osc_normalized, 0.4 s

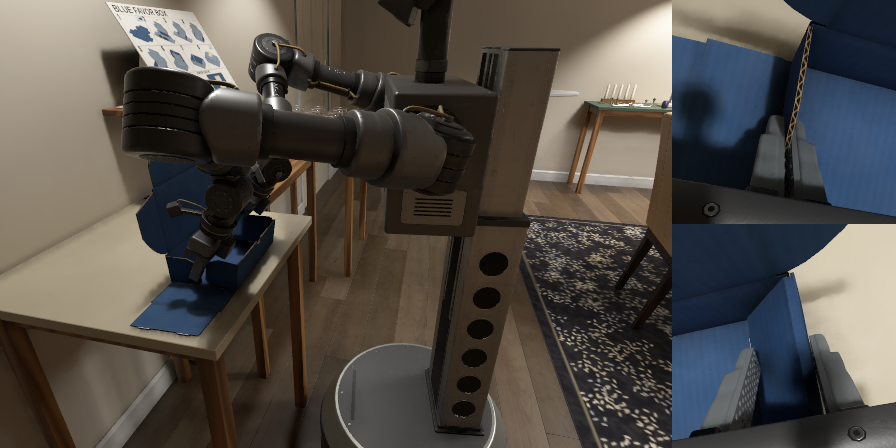R 505 -17 809, 57 -5 -82, -11 -99 -2, 39. L 519 189 792, 46 -4 -89, -10 -100 0, 3. Base. Camera 172 867 1242, 7 -90 -43, -100 -8 1

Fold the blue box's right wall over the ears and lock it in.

[-0.012, -0.076, -0.027, -0.009, -0.005, -0.003, 0.57, 0.000, 0.000, 0.000, 0.000, 0.000, 0.000, 0.98, 0.001, 0.000, 0.002]
